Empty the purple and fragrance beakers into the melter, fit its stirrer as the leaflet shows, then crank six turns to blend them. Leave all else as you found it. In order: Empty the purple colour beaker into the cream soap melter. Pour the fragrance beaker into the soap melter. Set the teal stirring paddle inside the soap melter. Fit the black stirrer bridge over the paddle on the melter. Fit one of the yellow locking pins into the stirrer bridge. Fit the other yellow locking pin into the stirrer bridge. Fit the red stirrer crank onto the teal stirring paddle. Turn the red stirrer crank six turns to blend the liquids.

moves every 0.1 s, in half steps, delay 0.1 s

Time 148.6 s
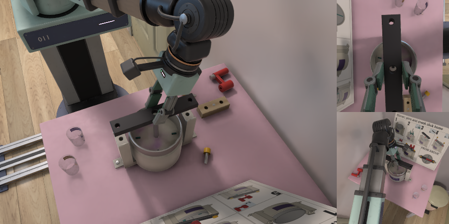C557 R497618328467593486459500591033e499571353

hold
hold
hold
hold
hold
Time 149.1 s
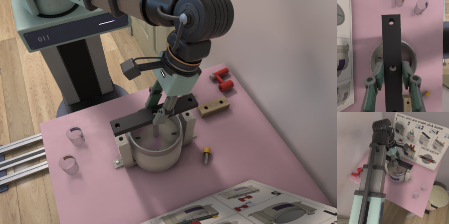C557 R497618328467593486459500591033e499571353

hold
hold
hold
hold
hold
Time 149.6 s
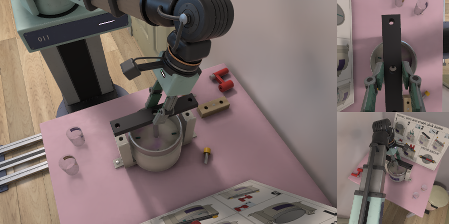C557 R497618328467593486459500591033e499571353

hold
R500508500499500502500
R500520500
R500528500
R499530502
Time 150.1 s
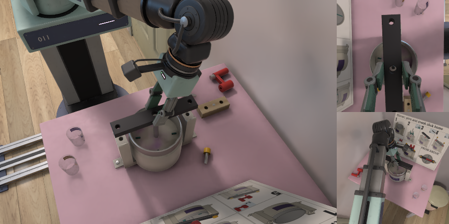C557 R497621328467593485459500591033e499573354

R499532502
R500532500
R500530500
R500528500
R500524500
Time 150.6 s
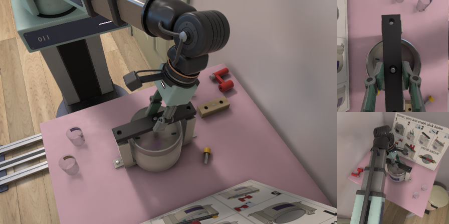C557 R497628328467593485459500591033e499578354

R500520500
hold
R500506500
R500502500
hold
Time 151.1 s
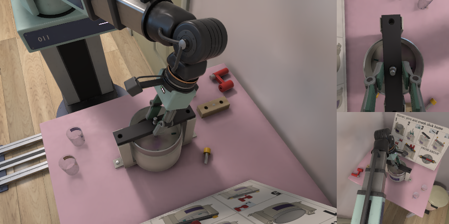C557 R497630328467593485459500591033e498581354

hold
hold
hold
R500502500502500501515
hold
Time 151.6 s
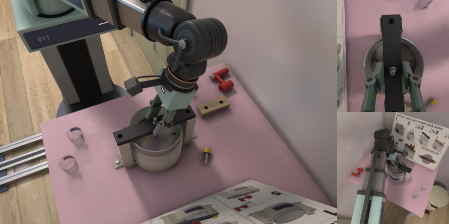C557 R497630328467593485459500591033e499581354

hold
R500502500500500500500
hold
hold
hold
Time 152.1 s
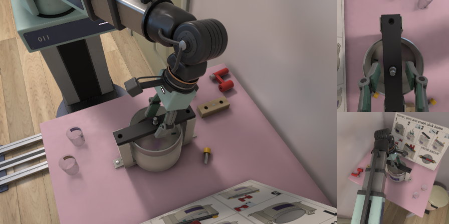C557 R497630328467593485459499591048e499581354

hold
hold
hold
hold
hold
